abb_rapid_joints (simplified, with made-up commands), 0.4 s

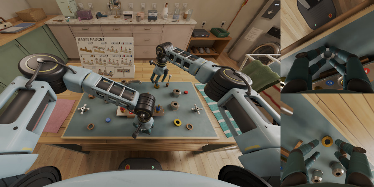R joints 85 16 -87 52 -95 89 -96, 606 -126 82, 0 0 -100, 68 -74 0, 39, tips 18 -28 131, 19 27 131, -19 28 131, -19 -28 131. L joints 98 12 -110 117 -92 70 165, 303 -17 34, 0 0 -100, 48 88 0, 6, tips 19 12 129, 19 -10 128, -19 -10 129, -19 13 129. Torso joints 704. Base. Head 0 51. Camera 130 0 538, 63 0 -78, 0 -100 0
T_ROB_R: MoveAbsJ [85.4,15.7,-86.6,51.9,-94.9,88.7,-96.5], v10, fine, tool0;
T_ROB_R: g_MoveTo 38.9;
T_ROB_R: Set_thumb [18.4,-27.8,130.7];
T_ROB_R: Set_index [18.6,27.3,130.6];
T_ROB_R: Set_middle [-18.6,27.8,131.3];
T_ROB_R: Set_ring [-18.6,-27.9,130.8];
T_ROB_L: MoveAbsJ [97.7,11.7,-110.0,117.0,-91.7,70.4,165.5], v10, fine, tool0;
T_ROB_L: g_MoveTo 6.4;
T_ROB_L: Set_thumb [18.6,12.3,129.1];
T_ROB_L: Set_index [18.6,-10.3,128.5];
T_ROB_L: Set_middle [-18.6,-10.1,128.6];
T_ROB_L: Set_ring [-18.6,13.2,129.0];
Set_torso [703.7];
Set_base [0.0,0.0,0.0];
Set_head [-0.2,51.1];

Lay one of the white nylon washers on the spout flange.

T_ROB_R: MoveAbsJ [85.4,15.7,-86.6,52.0,-94.9,88.7,-96.4], v10, fine, tool0;
T_ROB_R: g_MoveTo 38.7;
T_ROB_R: Set_thumb [18.4,-27.1,130.7];
T_ROB_R: Set_index [18.6,26.9,130.5];
T_ROB_R: Set_middle [-18.6,27.5,130.7];
T_ROB_R: Set_ring [-18.6,-27.7,130.6];
T_ROB_L: MoveAbsJ [98.2,12.1,-109.1,117.6,-90.7,70.9,165.5], v20, fine, tool0;
T_ROB_L: g_MoveTo 0.0;
T_ROB_L: Set_thumb [18.2,4.4,126.0];
T_ROB_L: Set_index [18.6,2.1,122.9];
T_ROB_L: Set_middle [-18.6,2.1,123.0];
T_ROB_L: Set_ring [-18.6,-1.7,123.0];
Set_base [-0.1,0.1,0.0];
